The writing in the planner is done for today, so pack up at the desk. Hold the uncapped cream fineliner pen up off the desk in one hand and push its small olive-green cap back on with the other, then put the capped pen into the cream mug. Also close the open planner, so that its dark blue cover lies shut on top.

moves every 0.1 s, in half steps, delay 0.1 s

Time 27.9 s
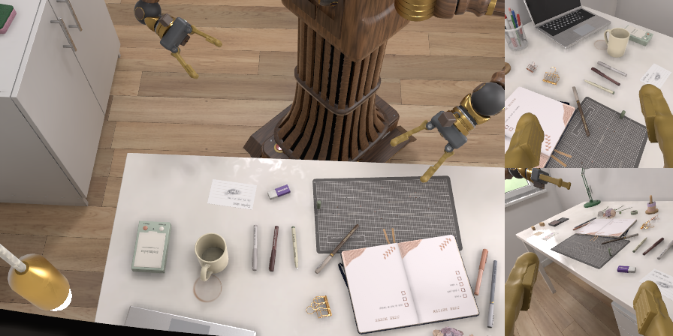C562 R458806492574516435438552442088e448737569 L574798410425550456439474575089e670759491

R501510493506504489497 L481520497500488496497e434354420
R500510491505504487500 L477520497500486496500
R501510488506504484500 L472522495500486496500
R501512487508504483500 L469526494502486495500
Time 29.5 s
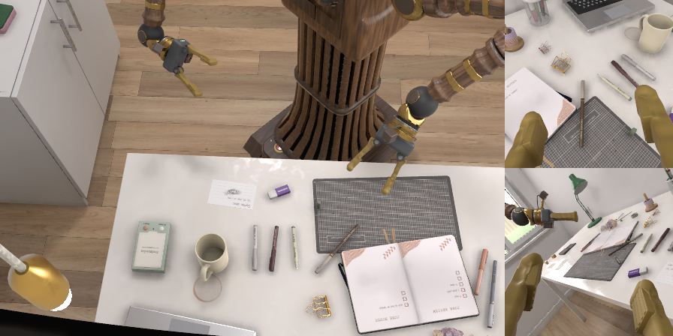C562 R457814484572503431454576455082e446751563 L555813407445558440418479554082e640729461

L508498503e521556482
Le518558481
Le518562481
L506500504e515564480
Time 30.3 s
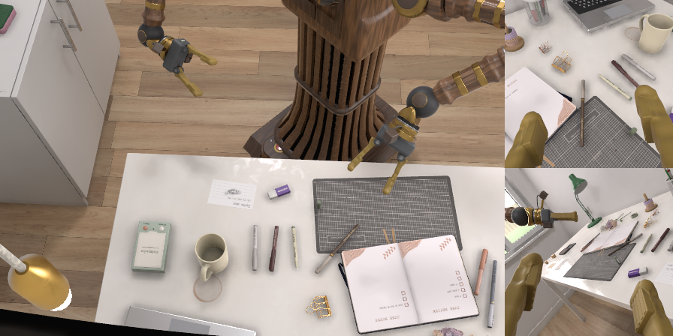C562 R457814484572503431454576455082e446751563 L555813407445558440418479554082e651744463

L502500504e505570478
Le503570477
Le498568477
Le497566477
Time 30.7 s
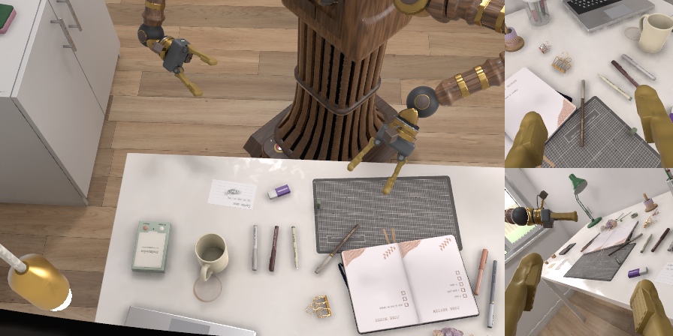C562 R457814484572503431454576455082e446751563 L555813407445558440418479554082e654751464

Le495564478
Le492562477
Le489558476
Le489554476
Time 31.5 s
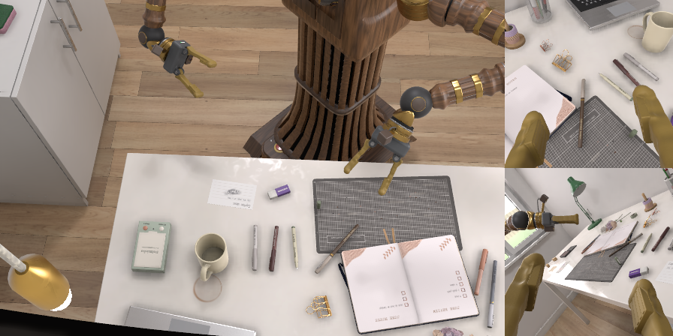C562 R457815483571501430457580458077e446753563 L551816406450560438415481550076e655763462

R496538460522512455497 L403572488504458485497
R496536460521512453500 L404572490503458483500
R496536460521512453497 L404574490503458483497
R496538460521512453500 L401576489503458483500
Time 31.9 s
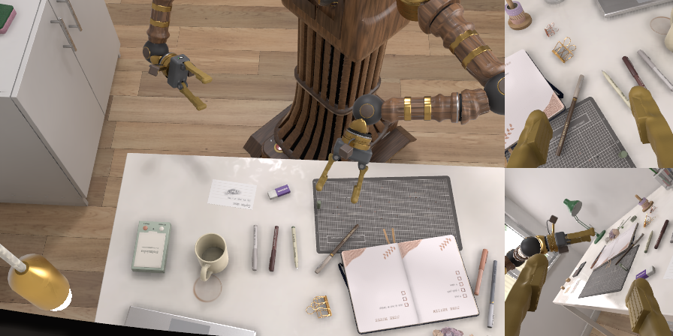C562 R455822475565491425480594471071e447767559 L534829404473566430404488526070e625776440

R496538460522512455497 L402574491503458483496
R496538462522512455500 L407570493504460485500
R495536465522512455500 L419562495502464486500
R496532467519510459500 L436550498502472490500
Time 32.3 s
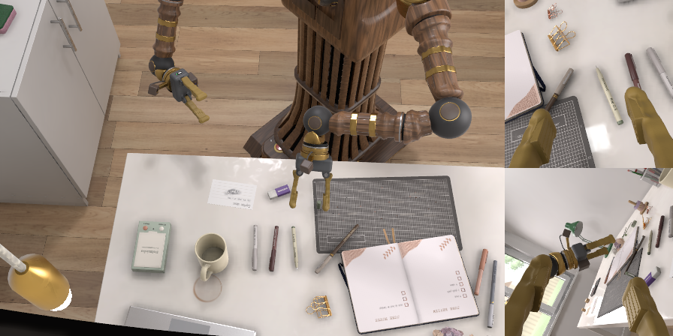C562 R454829468558484420503599483068e449778556 L518841402495569428400497504066e597785434

R498526475516508467500 L456534500501480493500
R501514487
R505504496505504491497
hold
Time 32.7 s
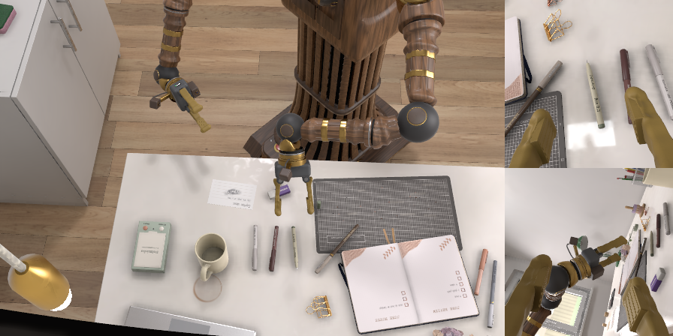C562 R453833464552482417517598489065e451784554 L512846401504569428400500495066e586788435

hold
R504496505500500500500
L501498502
hold
R505496506
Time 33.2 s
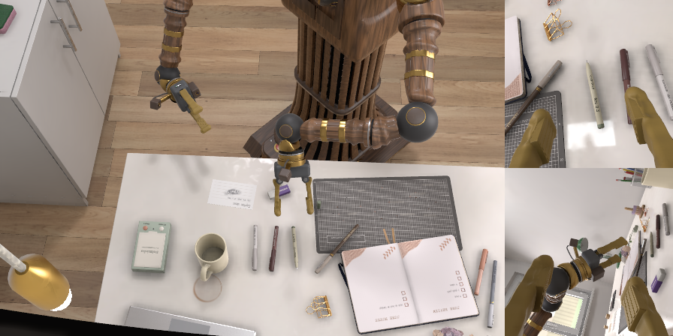C562 R453833464552482417518598490065e451784554 L512846401503569428400500495066e586788435

hold
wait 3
L503498503
R505494506 L506496504
hold
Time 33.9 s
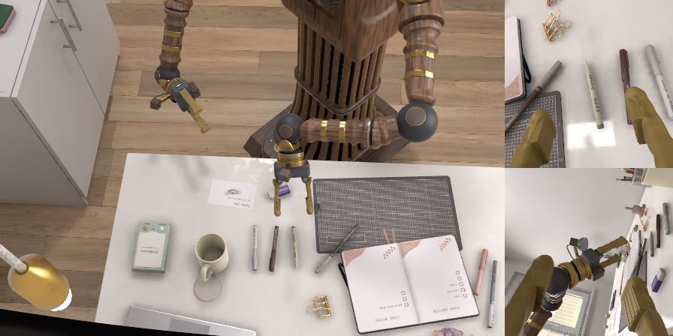C562 R453833464552482417518598489065e451784554 L512846401503569428400500495066e586788435

hold
hold
hold
L503518492500500500484
L503538483500500500466
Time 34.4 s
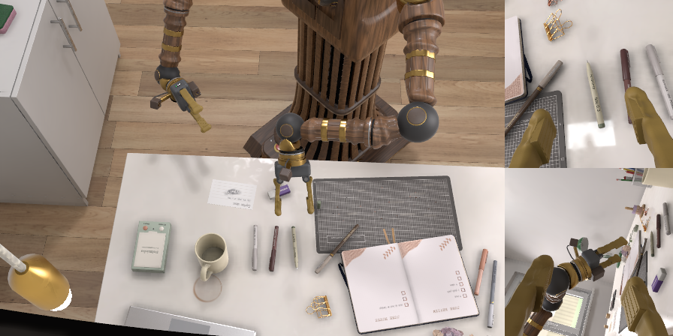C562 R453832464552482417518598489065e451783554 L513846402503569428400500495066e586788435

L506560475
L507570471500498500475
L507570471
L506566473
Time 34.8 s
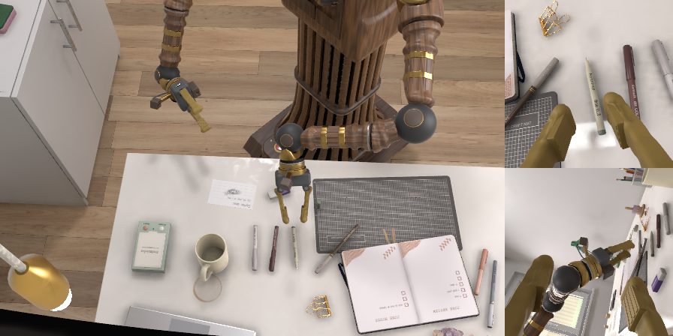C562 R453832464552482417518598490065e451783554 L513855397504569428400500494024e585792436

L505560476
L503552483
L503542488
L504532494
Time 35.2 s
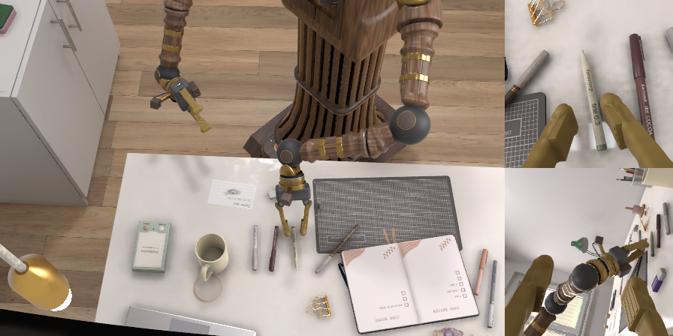C562 R453832464552482417518598490065e451783554 L513865393504569428400500494024e582796438

L504520498
L503510503
hold
hold
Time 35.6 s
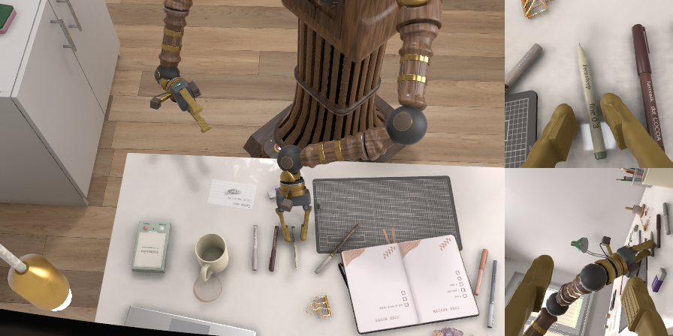C562 R453832464552482417518598489065e451783554 L513868392504569428400500494024e582797438

hold
L503500503500500500490
L503500503500500500490
L502500504500500500490
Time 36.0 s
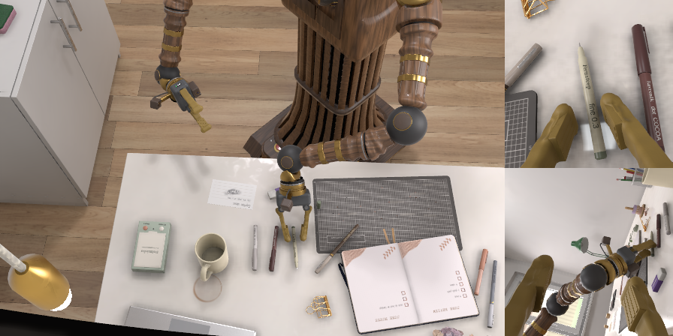C562 R453832464552482417518598489065e451783554 L513868392504569428400500494019e582797438

hold
L501498502500500500497
hold
hold
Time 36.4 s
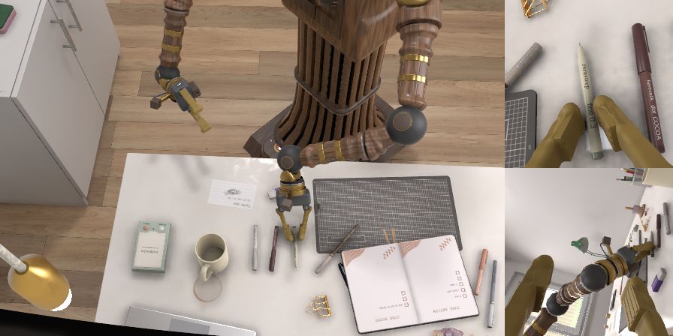C562 R453832464552482417518598489065e451783554 L513869392504569428400500494011e582797438

L503498501500500500489
hold
L503498503
hold
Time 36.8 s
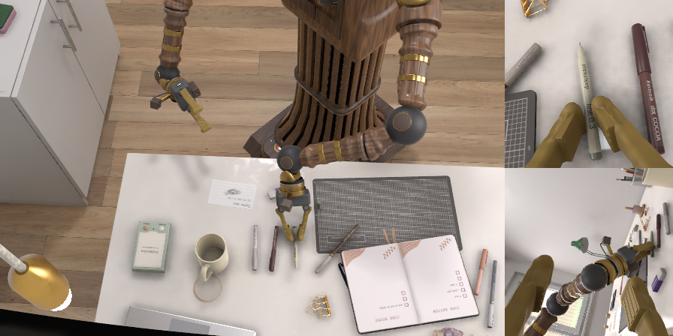C562 R453832464552482417518598489065e451783554 L513869392504569428400500494008e582797438

L503486503
L503464503
L497436508501502502500
L487412521501504506500
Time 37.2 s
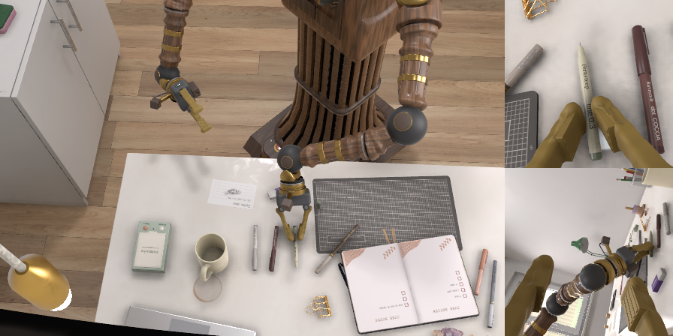C562 R453832464552482417518598489065e451783554 L513866392504569428400500494007e583795438

L471408543501506513500
L449418573502510523500
L431434596500514530500
L422444609500518535500e470510507
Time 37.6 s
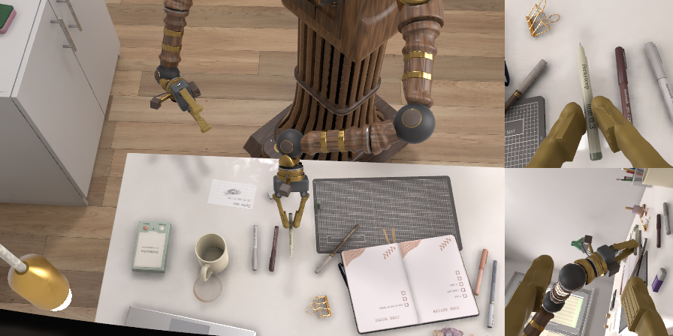C562 R453832464552482417518598489065e451783554 L509854398498570428400494497007e585790436

R508496503500500500495 L417448614501518537500
R510496498 L416450616502518539500
R514494492500500500490 L414450617502518539500
R516492486 L415450619502518539500
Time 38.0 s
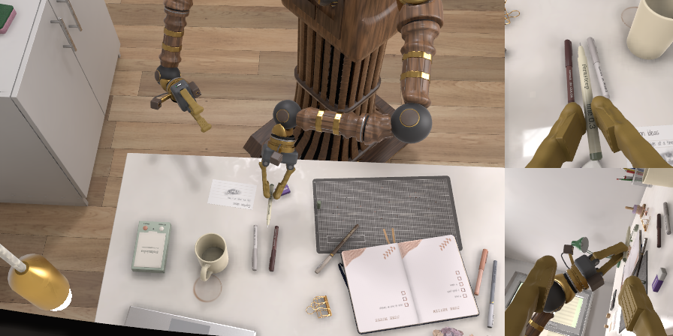C562 R453832463552482417518598489057e452784554 L494844417474567430404472508007e581792437

R519490483501502502491 L417450618502518539500
R522490479 L417450618501520537500
R523490479500500500493 L418450615501520537500
R522490479500500500500 L419450613501518537500e433524527
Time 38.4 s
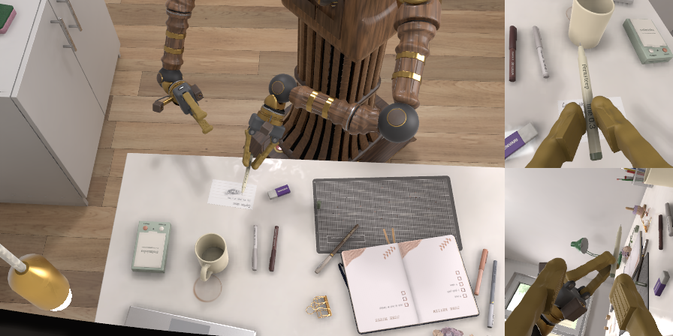C562 R456831460552482416517598490039e454783552 L481836436454560435414452517007e573794439

R518492486500500500497 L427454602501516532500e441526529
R515492489 L441462583501514528500
R513492494 L461474559500510520500
hold
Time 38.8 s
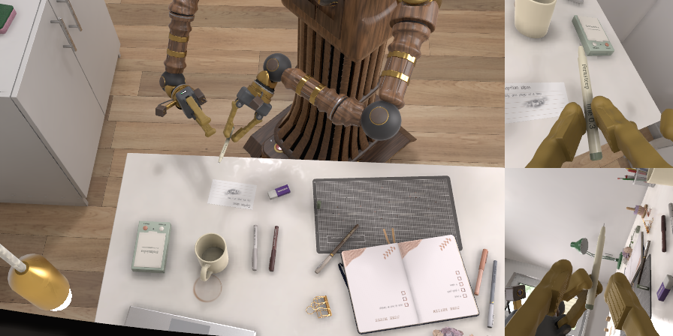C562 R458831456552482417517598489033e455784550 L469829452439551440425438523007e565797443

hold
L501496506
hold
hold
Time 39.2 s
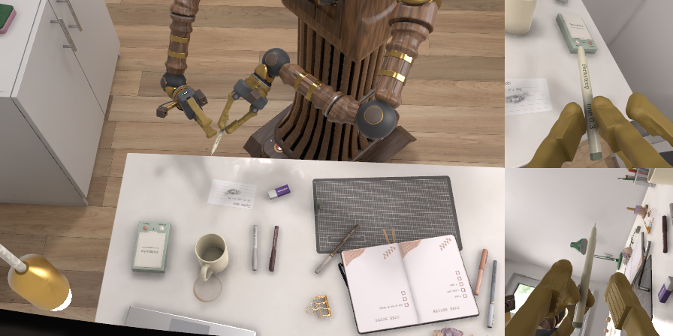C562 R458831456552482417517598490033e455784550 L467828454436549441428435524007e565798444

R512494492
R522490479
R529488467
R534486463
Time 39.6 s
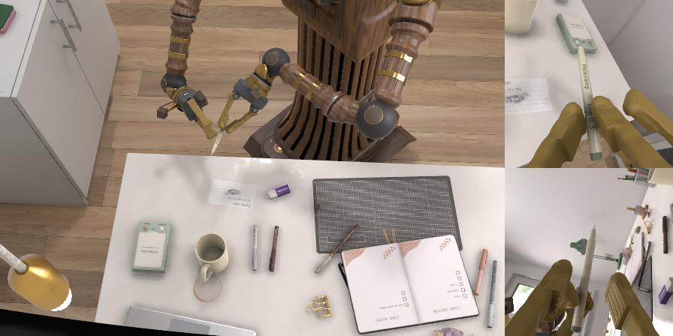C562 R459830453552482417517598490033e457785548 L467828454436549441428435524007e565798443

R533488466
R533488470
R522488481
hold
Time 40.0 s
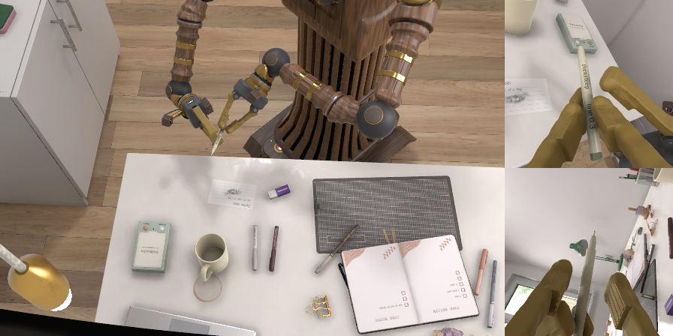C562 R464829446552482417517598490033e461786545 L467828454436549441428436524007e565798443

hold
R509494509500500500480
hold
hold
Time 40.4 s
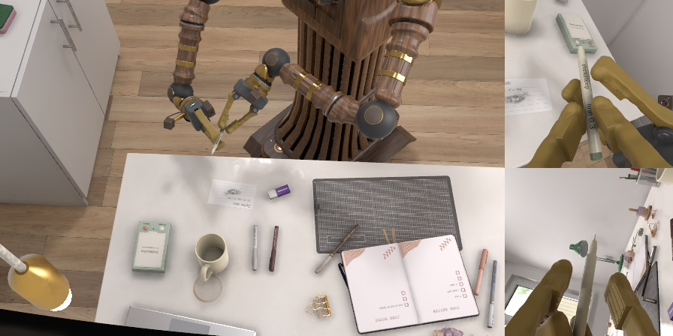C562 R464829445552482417517598489031e462787544 L467828454436549441428436524007e565798443

hold
R505496511500500500487
hold
hold
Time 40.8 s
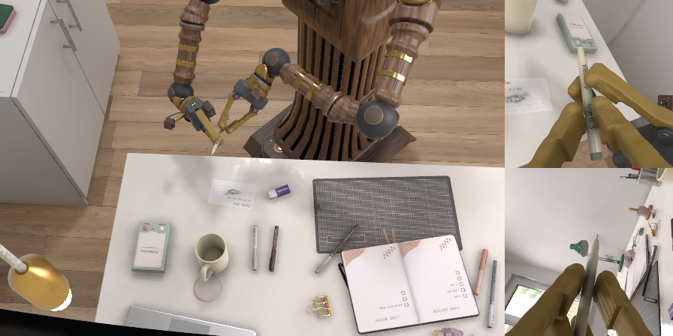C562 R464829445552482417518598489009e462787544 L467828454436549441428436524007e565798443

hold
hold
R507494510
hold
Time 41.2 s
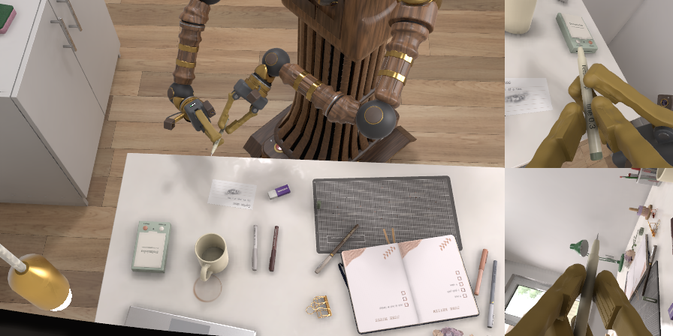C562 R464829445552482417518598490009e462787544 L467829454436549441427436524007e565798443

hold
L501496502500500500524
hold
L502498504
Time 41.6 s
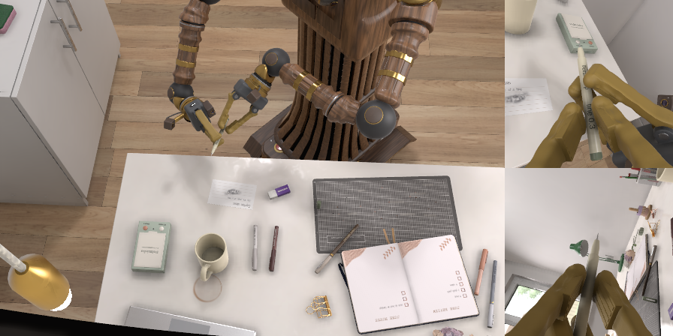C562 R464829445552482417518598490009e462787544 L467828454436549441428436524021e565797443

hold
L505498506
L515490515
L530478528
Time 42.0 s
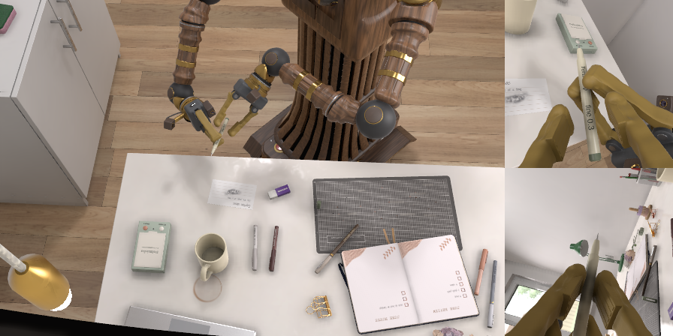C562 R464829445552482417518598489009e462787544 L467828454436549441427436524032e565797443

L548468538
R507494510 L562464540498500496506
L580480517501498487500
R509494509 L596500486500496476510
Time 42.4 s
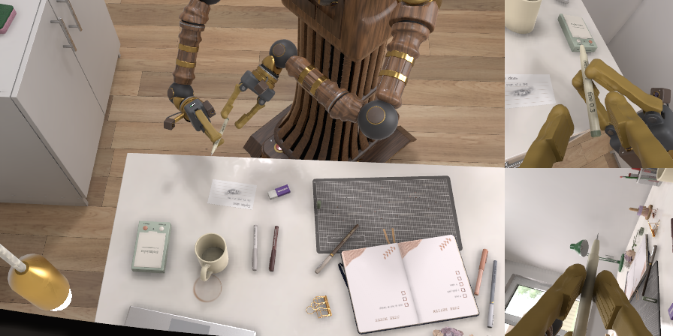C562 R464829445553481417518598489009e462787544 L475823460436550441427436525037e567796442

R519492513499502507500 L607520455500494465500
R535490519498500514500e495494504 L611530435500494461505
R553484527495500524500 L612536426499492459500
R567482533492498532500 L613538424499492459505
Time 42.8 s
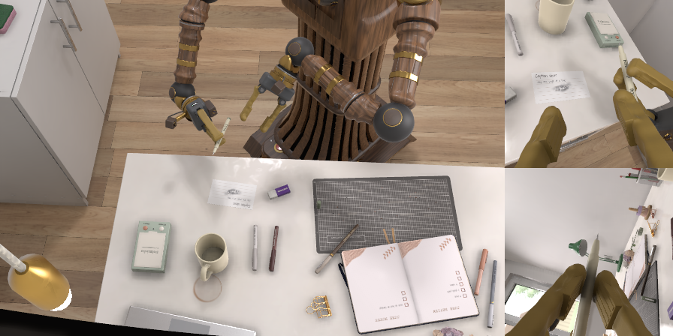C562 R466828446553483417515598489009e461784544 L489826454446558440418448523048e576793438

R579478535490496537500 L611538424499492459500
R582480536491496539500 L613538424501492458505
R582480536491496539500 L611538424501494458500
R581480534491496539500 L611538424501494458505
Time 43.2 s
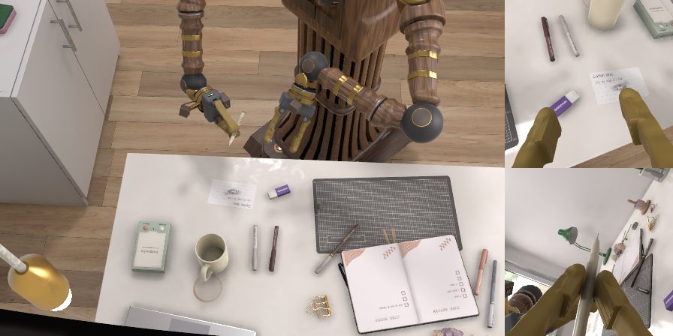C562 R479825451556490418494599484009e458769545 L508833440465570437406470519058e594787435

R581480534490496537500 L607536426500494461500
R578480533492496536500 L601532431501494462500
R566484530491496530500 L585526445500494470500e535494504
R552486523494496525500 L565520458500496476500
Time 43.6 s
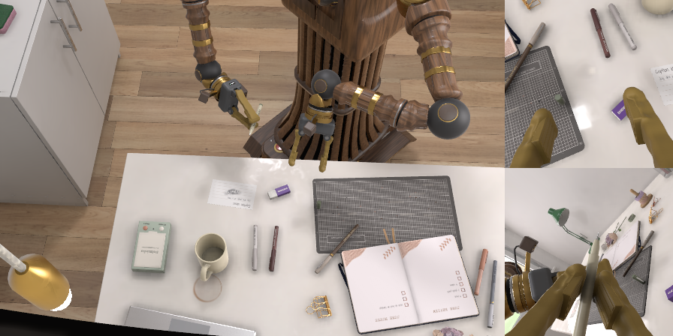C562 R491823455559499419474594480009e459759545 L525839427483576437402491516063e606783435

R533492516 L541512475500496485500
L521504488499498492503
L508500499498500496503
hold
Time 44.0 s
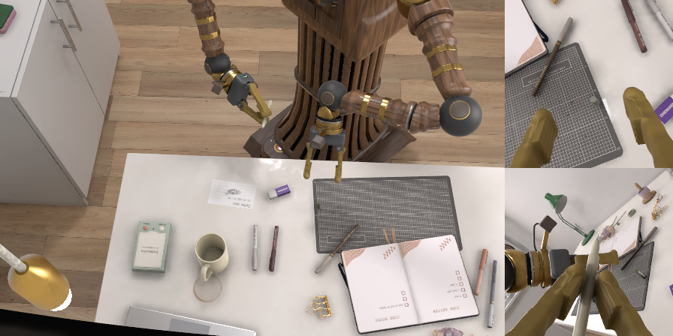C562 R496822457560502420467591477009e459756545 L531841423490577436401500515066e609783436

L501498502500500500500
hold
hold
hold
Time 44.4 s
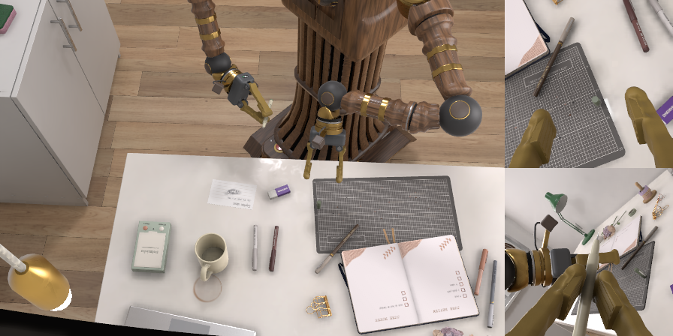C562 R496821458560502420467591477009e459756545 L531841423491577436401500515066e609783436

L502520495500500500486
L501542487500500500471
L501564478
L500576476500500500480
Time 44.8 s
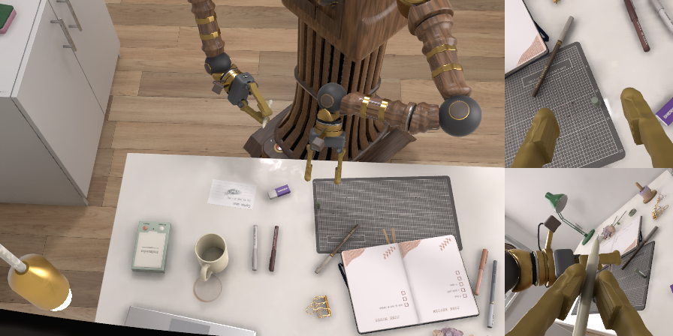C562 R496821458560502420467591477009e459756545 L531844421491577436401500515041e608785436

L500576476
L499572478
L500564480
L499558483
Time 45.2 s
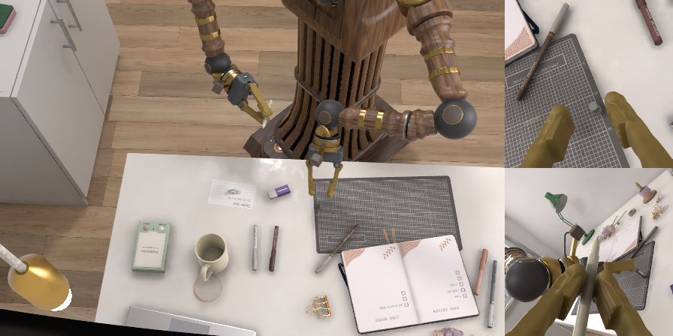C562 R496821458560502420467591477009e459756545 L531857417491577436401500514031e606788436

L500548489
L502536495
L502522499
hold
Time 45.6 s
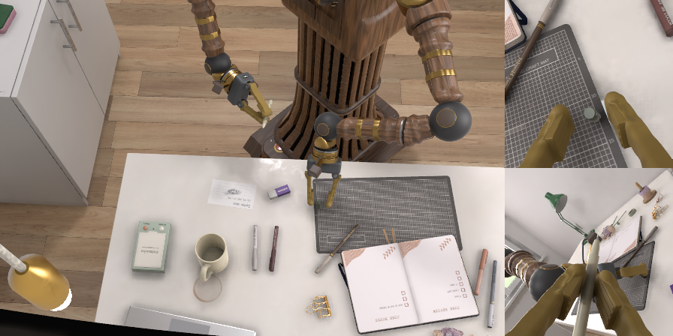C562 R496821458560502420467591477009e459756545 L530864415491577436401500514031e605791437

hold
hold
hold
L503498503500500500481
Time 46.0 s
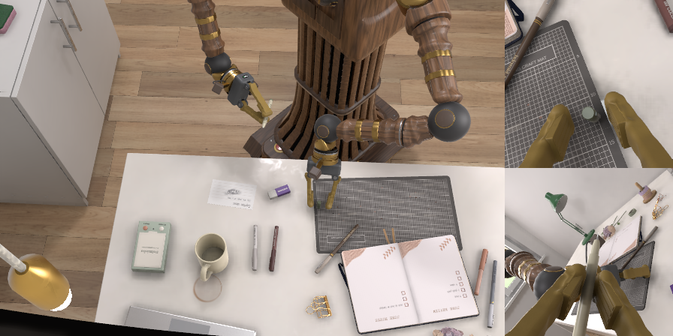C562 R496821458560502420467591477009e459756545 L530865415491577436401500515031e605791437

hold
hold
hold
L501498502500500500494
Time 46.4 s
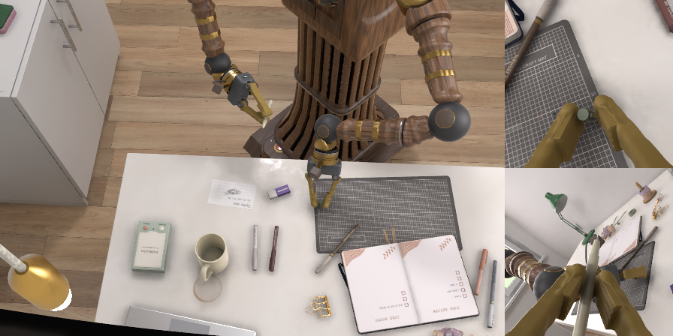C562 R496821458560502420467591477009e459756545 L530865415491577437401500514012e605791437

L501498502500500500494
L501498502500500500494
hold
L503488501
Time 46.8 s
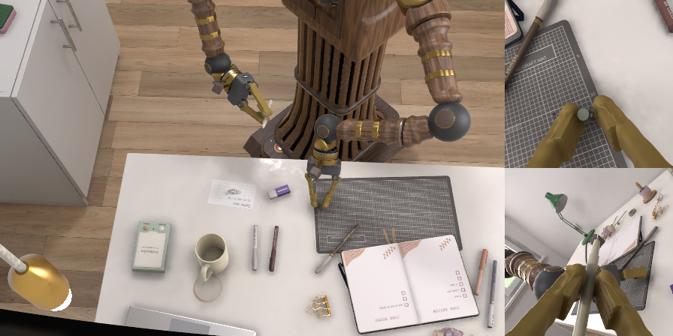C562 R496821458560502420467591477009e459756545 L530865415491577437401500514011e605791437

L503466501
L499440503503502501500e500486496
L493416503509504500500
R503498503 L485410505521506502500
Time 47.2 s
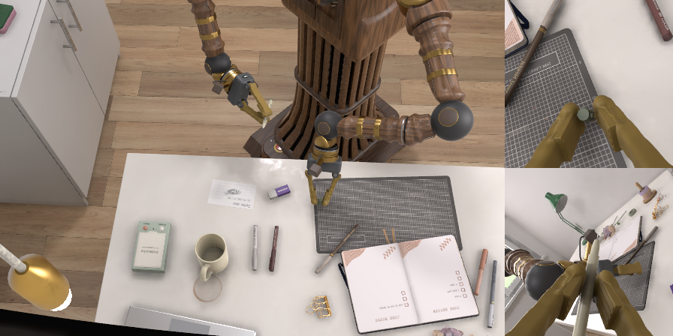C562 R496821458560502420467591477009e459756545 L530858415490578438401500515011e607788436

R504498498 L473418508532508503500
R505498496 L465434509541512504500
R508500492 L459446512545514504500
R509500491 L457452511548514505500
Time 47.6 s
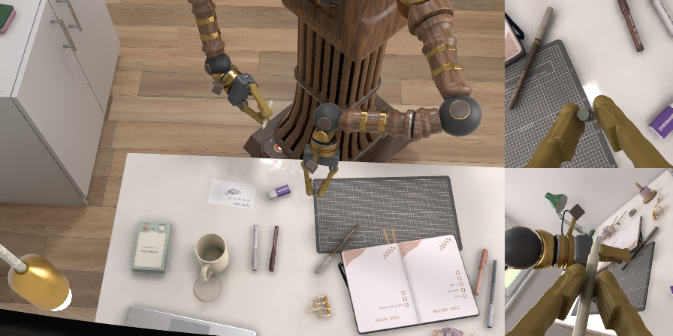C562 R496821457560502420467591477009e460756545 L526847416487587452402496519011e609783435

R509500490 L456452513548514505500
R510500487 L456452513550514504500
R509500485 L456452515550514504500
R511502484 L456452515549514507500
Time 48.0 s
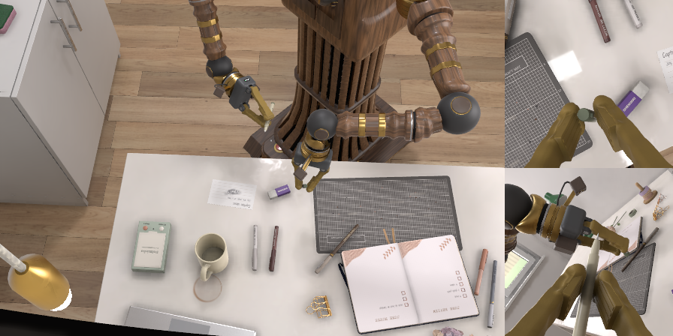C562 R498822454560502420467591477009e461757543 L517839418482597482404487525011e605778434

R511502484 L456452515549514507500
R512502484 L458450514549516507500
R512500484 L458450514548516505500e415510496
R510500483 L458450514548516505500
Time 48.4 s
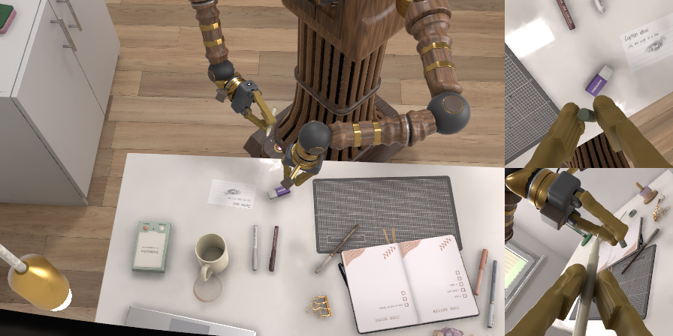C562 R499822451560502420467591477009e463759541 L510832419479597510407477528011e598777433

R509500485 L459450516548514505500
R510500487 L459450516548514505500
R509500490 L459450516548514505500
R509500490 L461452520548514505500
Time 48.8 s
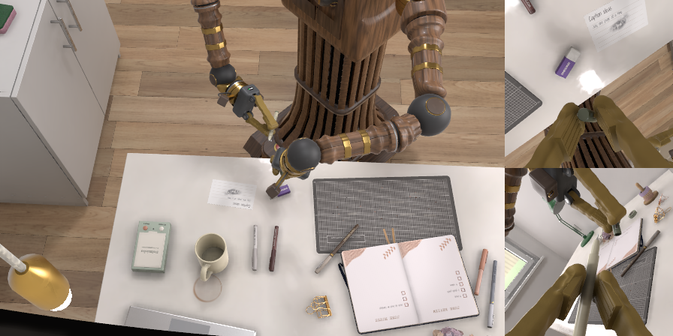C562 R500823448560502420467591477009e465760540 L503824421479591537410468528011e587777433

R508500492 L464454527548514505500
R506500493 L472466536539512504500
R506500495 L485482546525508502500
L498496545
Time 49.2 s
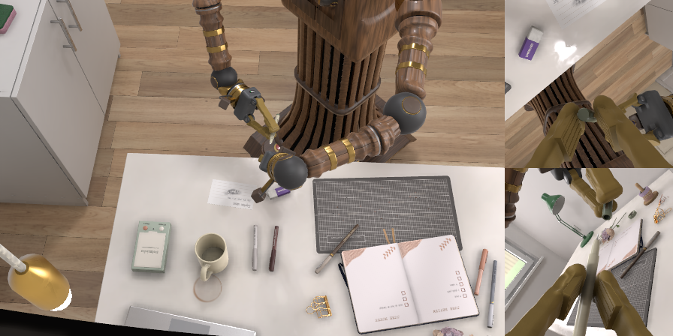C562 R501823446560502420467591477009e466761539 L498818425481579558412460526011e576778435

hold
hold
hold
hold
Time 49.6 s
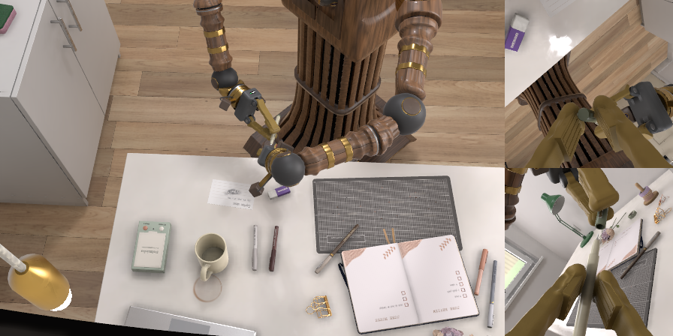C562 R501823446560502420467591477009e466761539 L498818429481578560412459526011e577779435

hold
L502498505497510497500
L501498508491518495500
L498496510489526494500
L499496512487526495500
